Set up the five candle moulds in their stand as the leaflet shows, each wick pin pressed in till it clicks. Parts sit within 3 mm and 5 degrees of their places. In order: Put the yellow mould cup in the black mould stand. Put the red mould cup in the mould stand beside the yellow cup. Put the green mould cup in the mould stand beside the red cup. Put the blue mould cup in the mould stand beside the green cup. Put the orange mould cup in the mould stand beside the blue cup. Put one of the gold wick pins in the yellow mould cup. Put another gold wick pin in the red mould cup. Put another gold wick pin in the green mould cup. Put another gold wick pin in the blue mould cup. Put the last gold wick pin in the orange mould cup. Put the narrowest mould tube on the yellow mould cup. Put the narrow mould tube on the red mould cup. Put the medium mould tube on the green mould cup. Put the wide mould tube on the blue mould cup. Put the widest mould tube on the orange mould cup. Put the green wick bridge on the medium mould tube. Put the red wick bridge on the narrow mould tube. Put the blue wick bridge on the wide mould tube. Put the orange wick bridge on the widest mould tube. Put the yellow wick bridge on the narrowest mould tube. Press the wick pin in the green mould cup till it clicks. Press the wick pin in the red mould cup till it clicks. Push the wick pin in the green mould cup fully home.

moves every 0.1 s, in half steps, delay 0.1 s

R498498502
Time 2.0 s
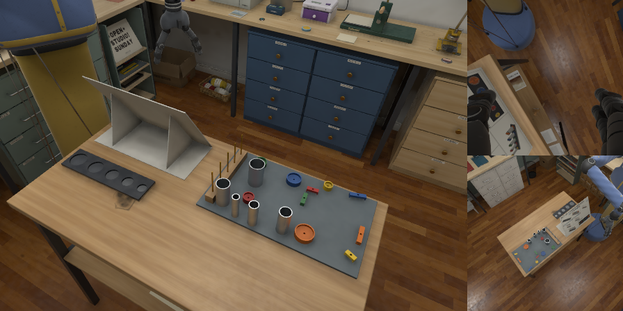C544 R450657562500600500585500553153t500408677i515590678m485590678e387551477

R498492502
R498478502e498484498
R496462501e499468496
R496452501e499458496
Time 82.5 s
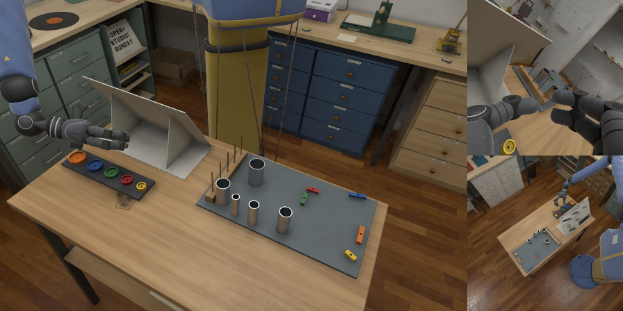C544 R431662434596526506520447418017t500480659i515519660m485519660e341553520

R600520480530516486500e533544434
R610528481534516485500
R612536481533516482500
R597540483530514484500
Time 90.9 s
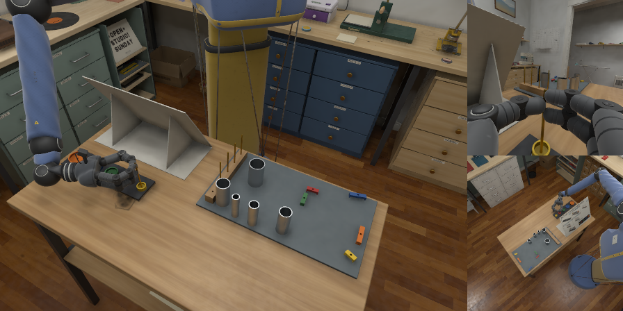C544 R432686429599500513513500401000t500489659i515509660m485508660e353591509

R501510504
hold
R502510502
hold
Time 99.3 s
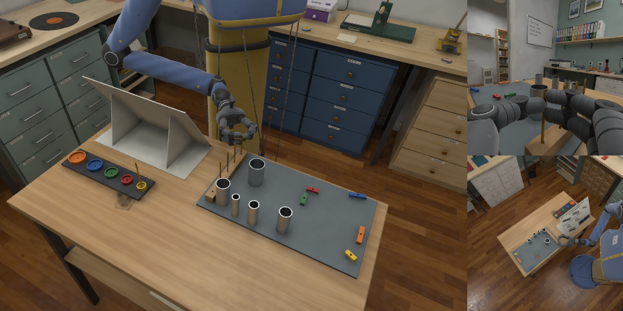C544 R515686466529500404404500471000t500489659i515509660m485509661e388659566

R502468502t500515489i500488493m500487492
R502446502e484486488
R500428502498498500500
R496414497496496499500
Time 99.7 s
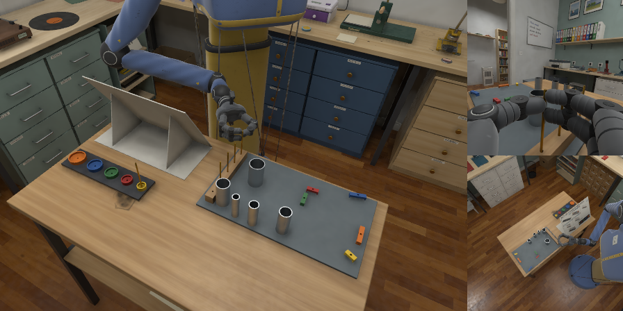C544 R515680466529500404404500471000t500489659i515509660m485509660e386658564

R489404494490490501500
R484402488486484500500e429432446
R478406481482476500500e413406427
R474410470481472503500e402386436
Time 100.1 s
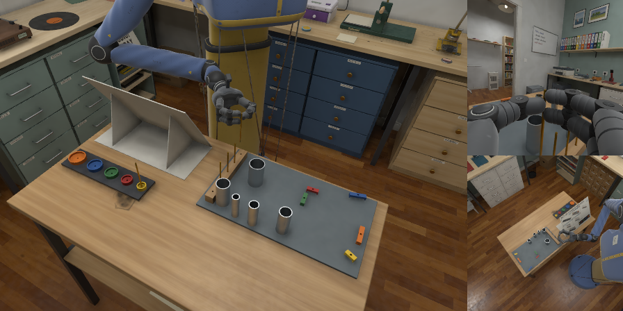C544 R513659464536495407407498464000t500489659i515509660m485508660e376649558

R468414465483468506500e400372462
R468422467487470506500e409370475
R468434471491474509500e420368463
R466444471493476509500
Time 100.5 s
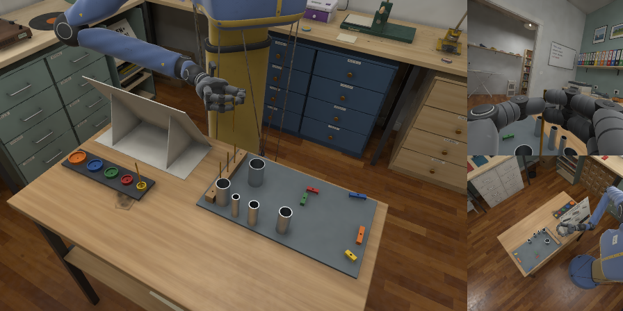C544 R506641457555486418417490446000t500489659i515509660m485508660e357624548

R463450473497478508500
R459456474499480508500
R455458478499482508500i500489494
R452462481499484508500
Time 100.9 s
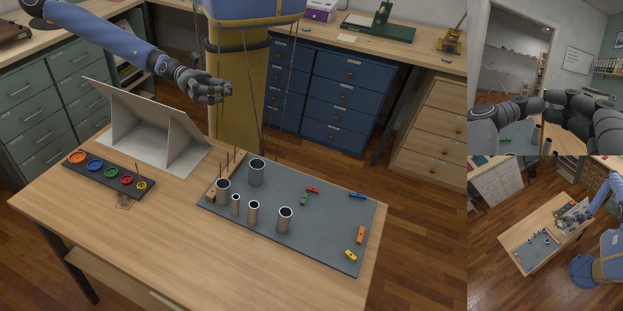C544 R498630451569488429428483433000t500489659i515509660m485508660e344593536

R450468483501484508500
R450474485503484508500
R447476487503484508500
R443482488505482509500
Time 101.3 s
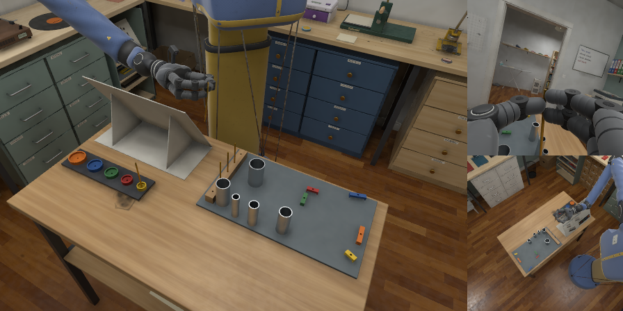C544 R486624447578494438438480424000t500489659i515509660m485508660e339560526

R437490487507480509500e517358462
R433494489507480509500e523372465
R423508487509476509500
R411524486509470507500
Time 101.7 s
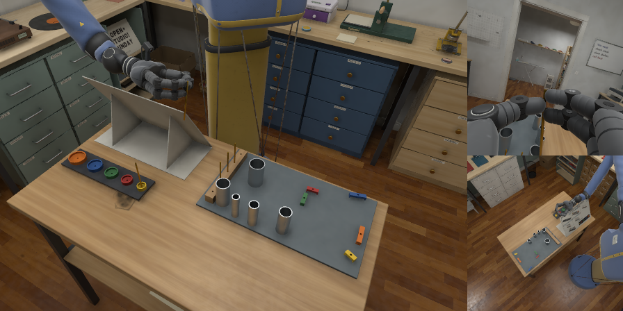C544 R472622444587503451452480415000t500489659i515509660m485508660e343528517

R409538487511468506500
R411548486512470504500
R417556486510472501500
R421562487508474499500
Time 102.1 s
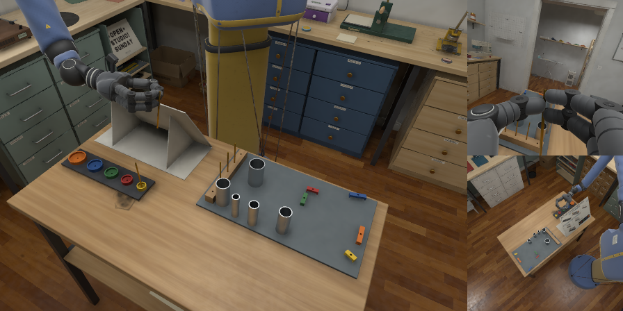C544 R452630441596510472474487404000t500489659i515509660m485508660e344521516

R427568490508476497500
R432572493508478497500
R436576495509480495500
R437578499507482491500
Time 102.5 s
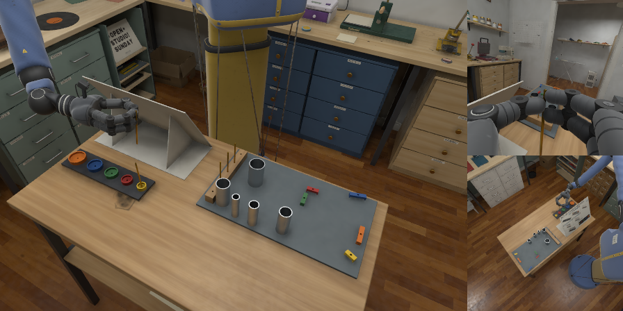C544 R435645438599510492493494400000t500489659i515509660m485508660e340541520

R439582502505486491500
R443584502505490491500
R455584504503496492500
R471582506501500494500
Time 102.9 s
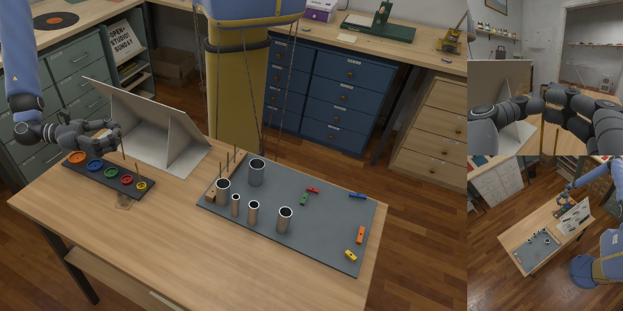C544 R420663438600503504504499400000t500489659i515509660m485508660e340569527

R487570506
R499554504
R504530503
hold
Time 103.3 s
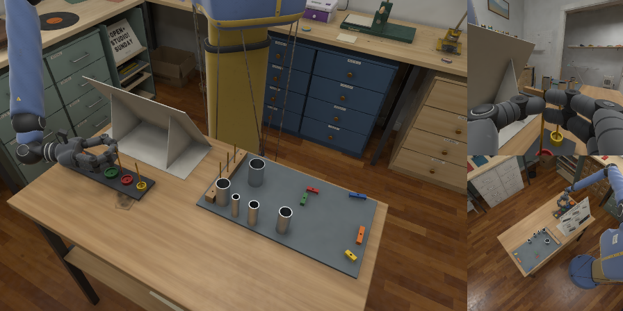C544 R416678438600499504504500400000t500489659i515509660m485508660e344584526

R503498505
hold
hold
R509502495500500498500t500516488i500490495m500488493
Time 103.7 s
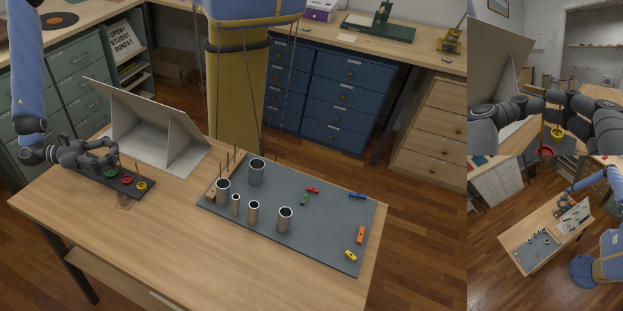C544 R416680438600500504504500400000t500489659i515509660m485508660e344584526

R516506490501500496500
R513508494499502496500
R506508499
R504504503500500500500
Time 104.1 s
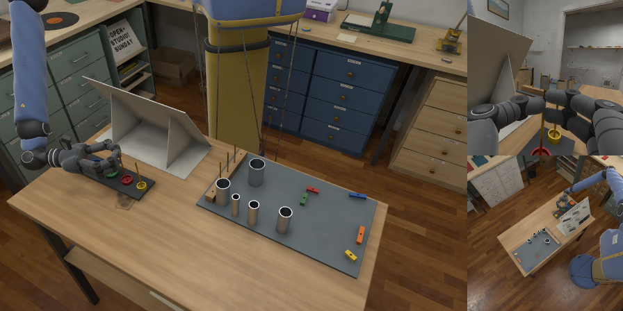C544 R418681436600497503503499400000t500489659i515509660m485508660e345588525

hold
hold
hold
R501500504
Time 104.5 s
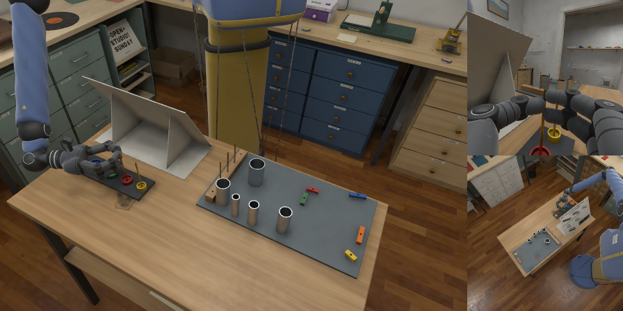C544 R418682436600497503503499400000t500489659i515509660m485508660e346589525

R501502504
R502502502
R502504502
R502506502
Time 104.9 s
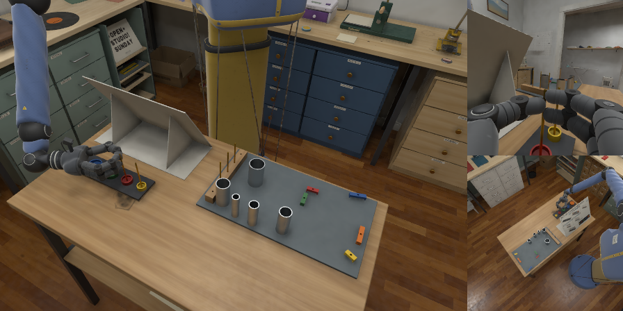C544 R418684436600497503503500400000t500489659i515509660m485508660e346590525

R502506502
hold
hold
hold
R501506504
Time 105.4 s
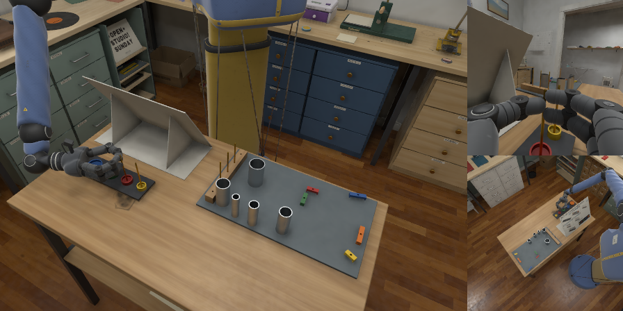C544 R418685436600497503503499400000t500489659i515509660m485508661e347591524

R501510504
R501512504
R502512502
R502508502
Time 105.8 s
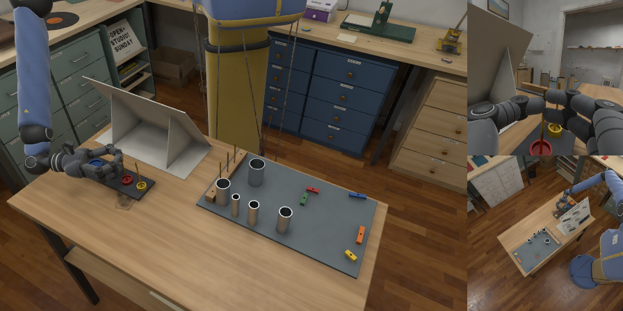C544 R418686436600497504504499400000t500489659i515509660m485508661e347592524

R501510504t500515489i500488493m500487492
hold
R501506504
R501500504
R501494504
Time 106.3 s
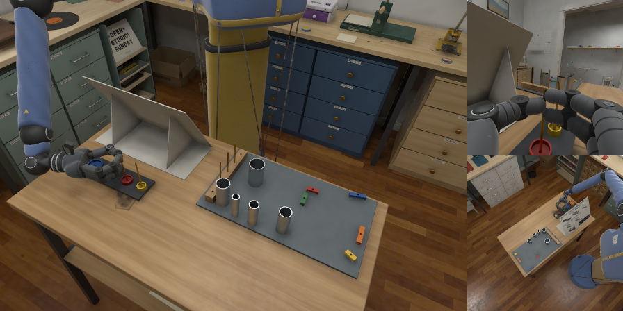C544 R418686436600498504504499400000t500490659i515509660m485508660e347592523

R503490505
R504486503
hold
R501492504
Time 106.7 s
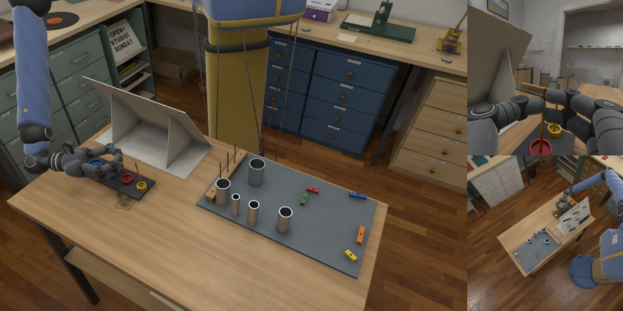C544 R418685436600497503503500400000t500489659i515509660m485508661e347591524

hold
hold
R502498502
R502500502
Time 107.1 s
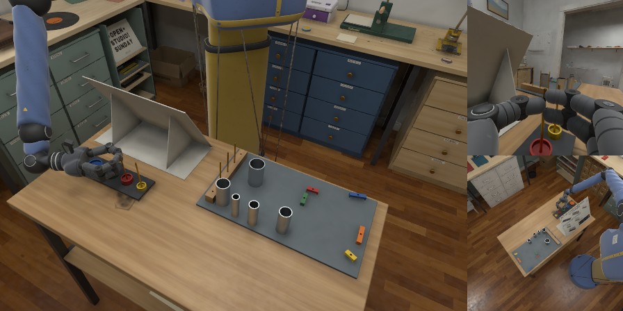C544 R418685436600497503503500400000t500489659i515509660m485508661e347591524

R502504502
R502508502
hold
R502500502
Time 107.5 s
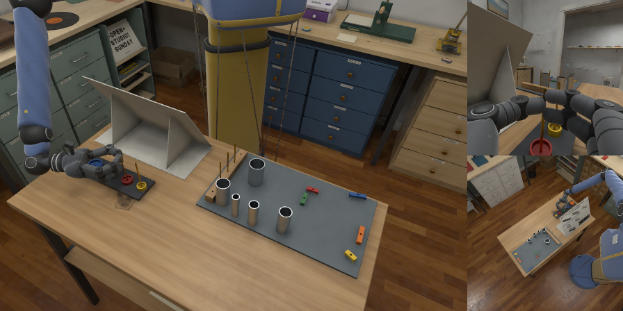C544 R418686436600497503503499400000t500489659i515509660m485508661e347592524

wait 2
Rt500508495i500494497m500493496
Rt500499500i500499500m500499500
R502498502t500498500i500502500m500502500
Rt500497500i500503500m500503500
R502498502t500496500i500505500m500505500
Rt500491500i500510500m500510500
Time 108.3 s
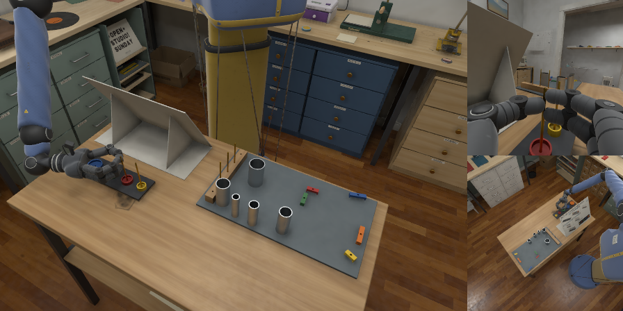C544 R418687436600497503503500400000t500488660i515510660m485509661e347592524

Rt500493499i500508500
hold
hold
hold
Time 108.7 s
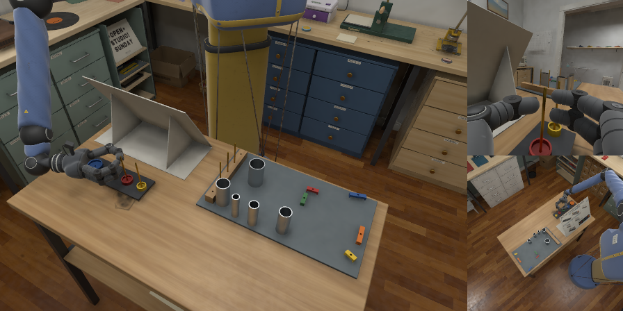C544 R418687436600497503503500400016t500480659i515519660m485518661e347592524

hold
hold
R492496503
R473496502
R469478502
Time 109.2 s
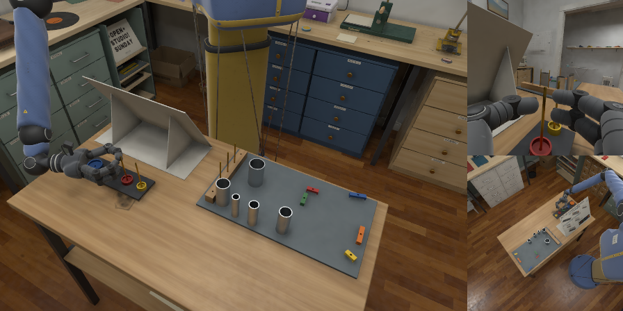C544 R417686436600497503503500400018t500479659i515519660m485519661e347592524

R481448503498500502500
R497422504495502505500
R516408504495502507500
R527404506492504511500e478408501
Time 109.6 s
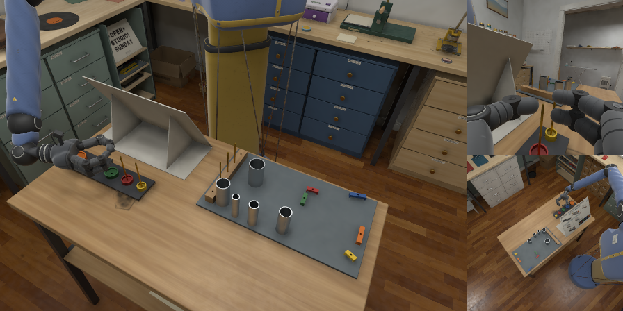C544 R413675436600500502502498400018t500479659i515519660m485519661e343584527

R534404505490508513500e481390489
R540402506488514512500e489374480
R547408509488518511500e502370470
R549414511487522508500e508376469
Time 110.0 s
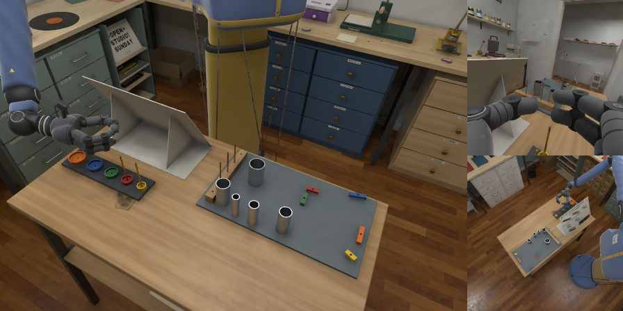C544 R421655437599511494495490401018t500479659i515519660m485519661e339556525

R556418516485526506500
R566422521485528504500
R573428526486528502500
R576434531486528498500
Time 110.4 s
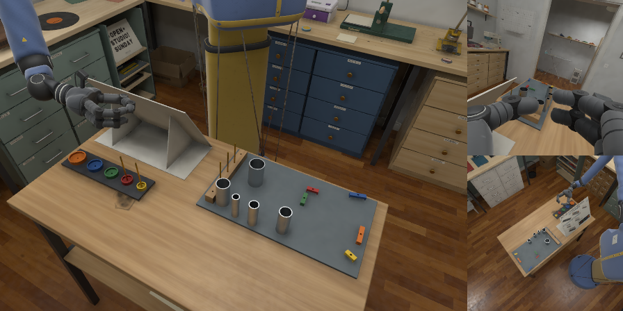C544 R435638439595515474477479405018t500479659i515519660m485519661e343525517

R582442534484528496500
R584450534482530496500e500498502
R588460536483530492500e489536507
R592474537484528488500e475582517
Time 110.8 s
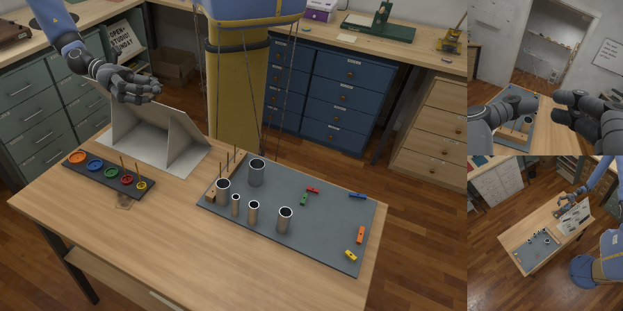C544 R453626445587508451456469416018t500479659i515519660m485519661e346515516

R584488532484522488500e473616522
R569500526486518488500e476630525
R565504523488516486500
R562508521489514488500
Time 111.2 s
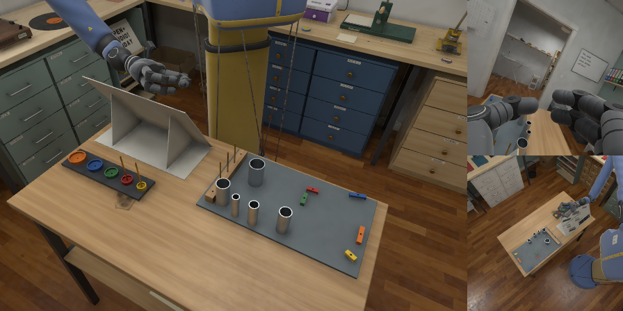C544 R470624451577494437439465429018t500479659i515519660m485519661e341537520

R556510518489514488500
R552512517491514489500
R550516517493512489500
R550520521495512489500e520636557
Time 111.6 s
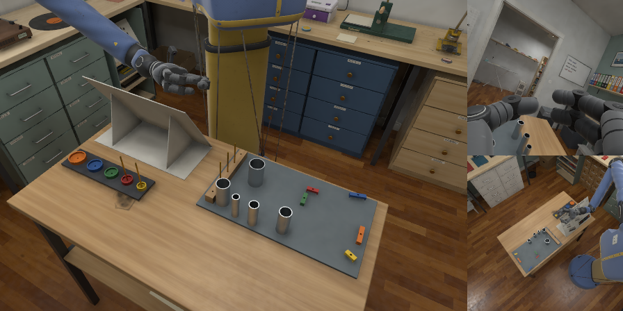C544 R482626454569483429429466439018t500479659i515519660m485519661e339570531

R549524523495514489500e528638560
R549524525497516490500e537630554
R548526529499516490500
R548530535501518490500
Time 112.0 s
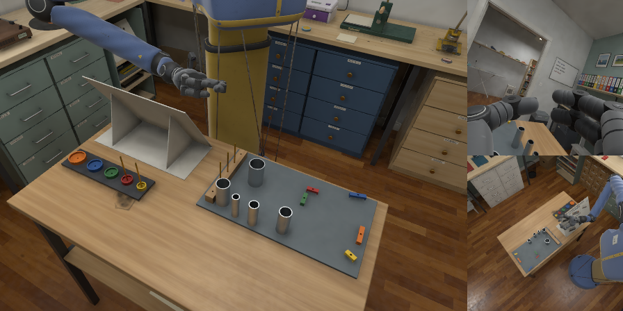C544 R493632458558475422419471449018t500479659i515519660m485519661e346603544

R545534539503518490500
R541538540505520491500
R535540539507524491500
R531546537510526489500
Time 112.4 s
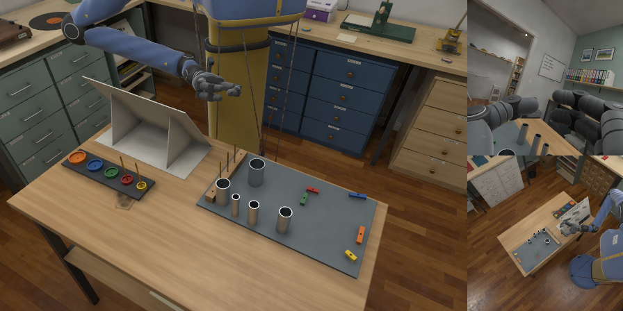C544 R501640466543474414410479461018t500479659i515519660m485519661e360631559

R526554530514528490500
R521562521518528490500
R519570509520528489500e598578566
R515578496519528491500e599570554
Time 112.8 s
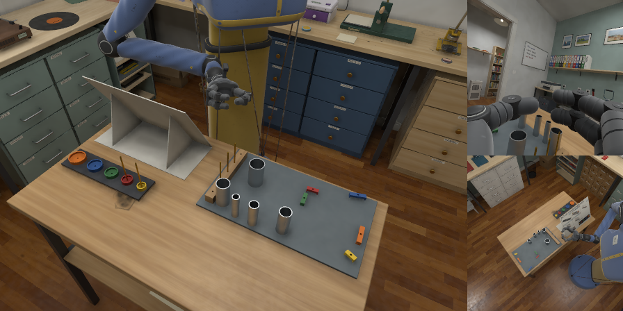C544 R506653471522482404403490479018t500479659i515519660m485519661e381653578

R514586486521526491500e595560543
R513592482521522493500e587548542
R509590481517516494500e579536559
R506582485513510496500e558524548
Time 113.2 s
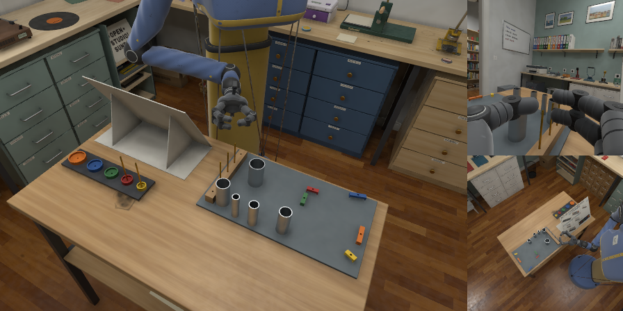C544 R508674467504495400400498496018t500479659i515519660m485519661e403667589

R502560486508506497500e530512514
R500536486506502499500
R499518490
hold
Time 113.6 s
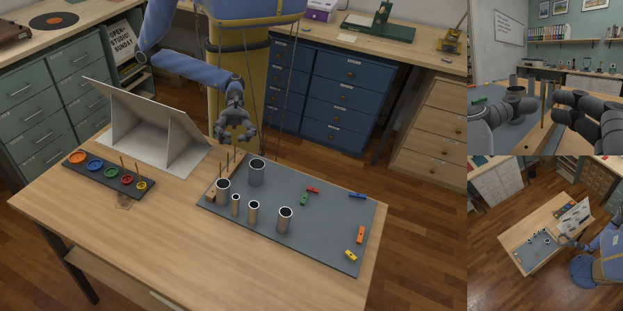C544 R508686464500500400400500500018t500479659i515519660m485519661e412671594

hold
hold
R504496488
R506496475
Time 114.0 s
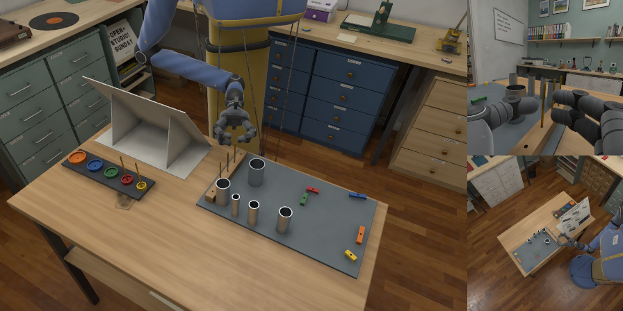C544 R508686464500500400400500500018t500479659i515519660m485519661e412671594

R504496470
R502498474
R501498478
R502498482
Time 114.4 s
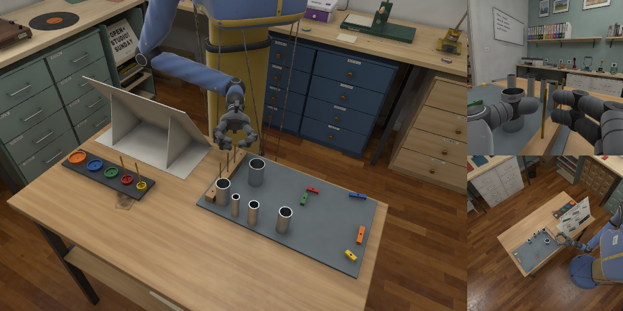C544 R509686457500500400400500500018t500479659i515519660m485519661e413672590

hold
hold
R502496502
hold
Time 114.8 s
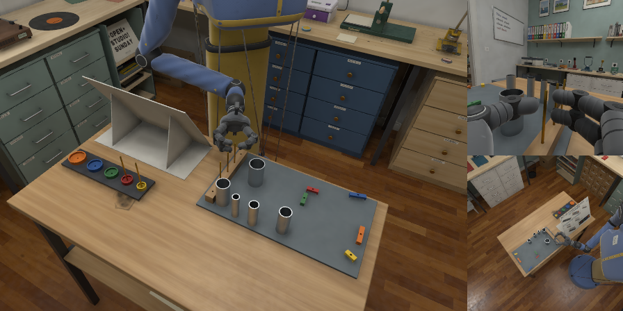C544 R509686455500500400400500500018t500479659i515519660m485519661e414673589

Rt500505500i500496500m500495499
Rt500506500i500495500m500494499
Ri500495500
Rt500504500i500495500m500495500
Rt500503500i500495500m500495500
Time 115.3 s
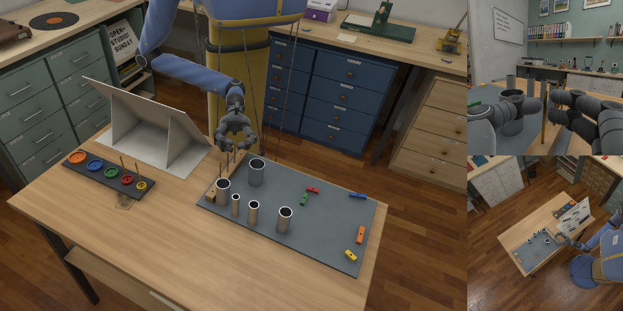C544 R509686455500500400400500500008t500485659i515515660m485514660e414673589

Rt500503500i500495500
Rt500504500i500495500m500495500
Rt500504500i500496500
R502494502t500500499i500499500m500499500
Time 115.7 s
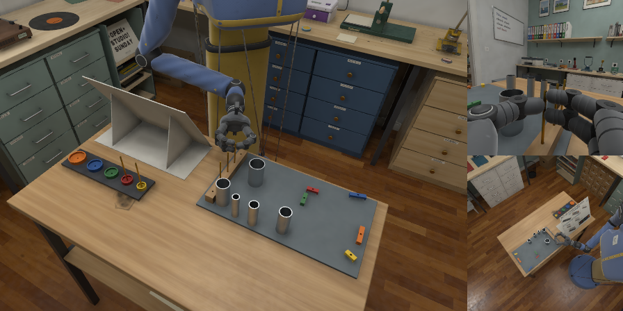C544 R509686455500500400400500500000t500488659i515510660m485509660e414673589

R502478502t500505496i500496497m500496497
R502456502t500510492i500492494m500492494e489498492
R500432500t500514490i500489493m500489493e486496488
R500414498498498502500e486494488
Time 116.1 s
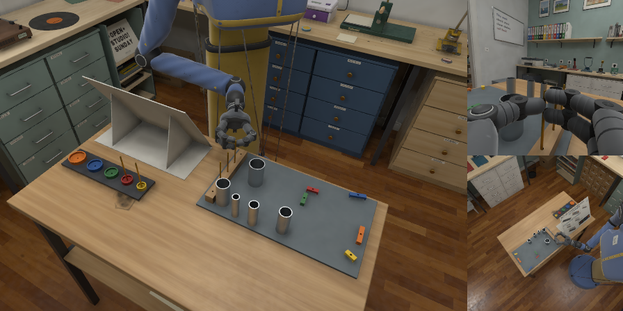C544 R509681455500500400400500500000t500489659i515509660m485509660e413673588

R497402492494496503500i500488493m500488493e476490481
R494400485489492505500e462484468
R489398476483486508500e431468448
R486400470480478511500e402450436
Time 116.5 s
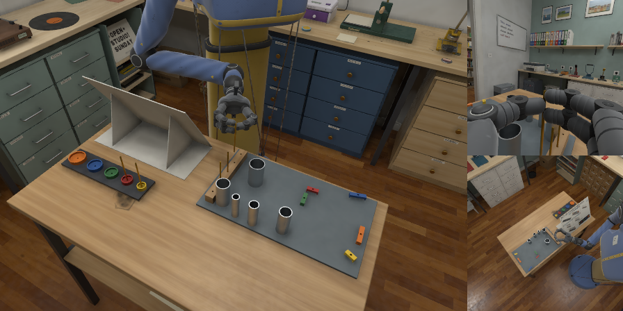C544 R508660453503497400400498497000t500489659i515509660m485508660e408671584

R478402467480472511500e392436461
R470406468480470513500e392426491
R454412471482470516500e380406504
R437422475484470514500e368384504
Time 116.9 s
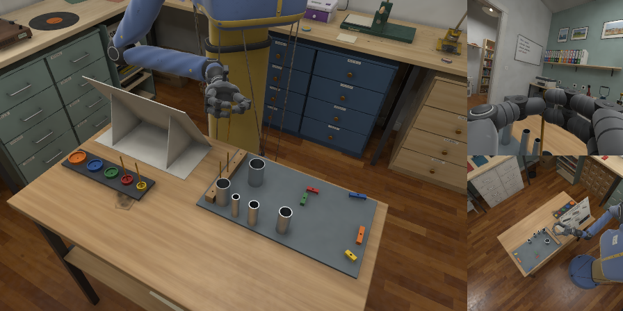C544 R503639445522484404403487479000t500489659i515508660m485508660e388659576

R428440482490470515500e368368504
R427454486496472514500e380362508
R431464488498476512500e398366508
R437474491500478512500e417376513
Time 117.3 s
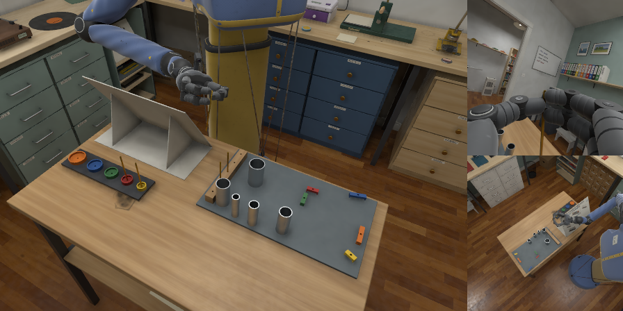C544 R488625440545481413412475460000t500489659i515508660m485508660e361633577

R442480494502480512500e435392519
R442482496502482512500e448402525
R442484498505482511500e461414533
R442486498507484511500e474432541
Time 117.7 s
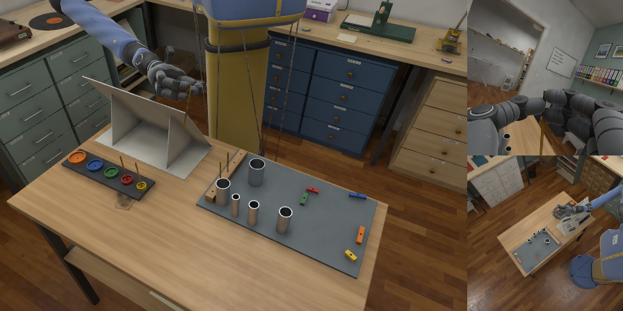C544 R475621439560488421422468446000t500489659i515508660m485508660e346608580

R440488498507484511500e483450546
R427488500508480513500e493462553
R413490500512478518500e499474554
R405500499514474518500e503492539
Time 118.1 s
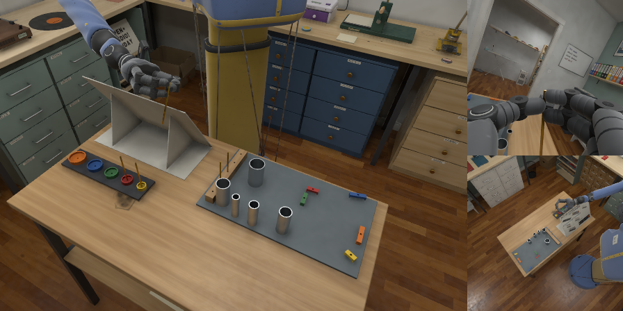C544 R460619438571498430434465434000t500489658i515508660m485508660e342596590

R410514494516472516500e505512505
R417530488514468514500e504524470
R424546481513466510500e499522437
R432562478511466506500e484490411
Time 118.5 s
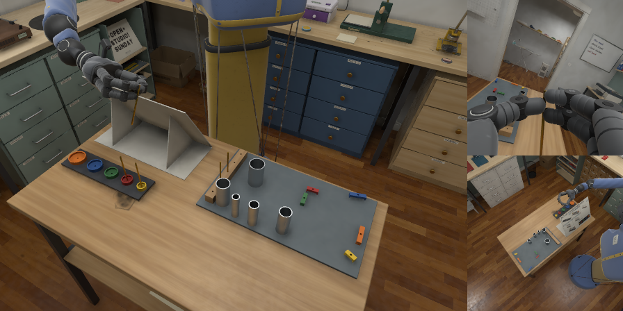C544 R440623438584514447454466418000t500489658i515508660m485508660e343597592

R441576478512464504500t500514491i500489494m500488492e473456389
R448584483512466500500e479460378
R453588491513468494500e485456377
R451588505516474490500e487446387
